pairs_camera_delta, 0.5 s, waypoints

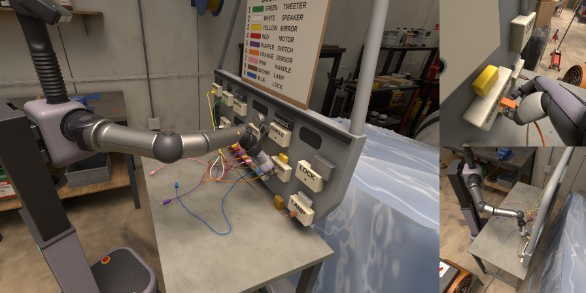R 209 97 875, 48 49 73, 33 67 -66, 4, tips 9 29 103, 13 53 107, 5 38 53, -8 36 47. Base. Camera 673, 3 -88 -48

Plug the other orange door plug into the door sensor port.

position x=-39 y=-23 z=-38 rotation rx=+0.0 ry=-0.1 rz=-0.1 grip=+13 thumb thumb_x=+2 thumb_y=-10 thumb_z=+1 index index_x=+0 index_y=+8 index_z=-2 middle middle_x=+0 middle_y=+0 middle_z=+4 ring ring_x=+0 ring_y=-1 ring_z=+5 | base forward=+0 left=+0 turn_left=+0.0
